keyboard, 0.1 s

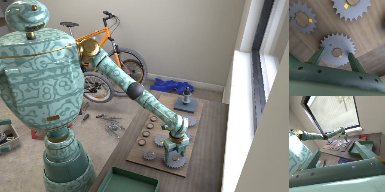R -483 568 604, 93 7 36, 34 19 -92, 110. L 148 877 776, 1 100 0, 92 -1 39, 76. Base. Camera 919, 0 56 83, 100 0 0

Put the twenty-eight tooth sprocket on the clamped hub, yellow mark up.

-
